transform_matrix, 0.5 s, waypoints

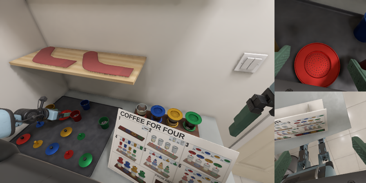R 299 -198 414, 0 0 -100, -14 -99 0, 110. L 468 617 42, 71 1 -70, 0 -100 -1, 104. Base. Head 15 40. Camera 136 22 619, 74 20 -64, 26 -97 0
right matrix: 0.990 -0.142 0.002 0.299 -0.142 -0.990 -0.001 -0.198 0.002 0.001 -1.000 0.414; gripper: 0.110
left matrix: 0.704 0.003 0.710 0.468 -0.002 -1.000 0.006 0.617 0.710 -0.006 -0.704 0.042; gripper: 0.104
base: 0.000 0.000 0.000
head: 0.262 0.698

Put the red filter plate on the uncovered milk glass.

right matrix: 0.990 -0.142 0.002 0.300 -0.142 -0.990 -0.001 -0.198 0.002 0.001 -1.000 0.414
left matrix: 0.703 0.004 0.711 0.468 -0.002 -1.000 0.007 0.616 0.711 -0.007 -0.703 0.020
head: 0.259 0.698
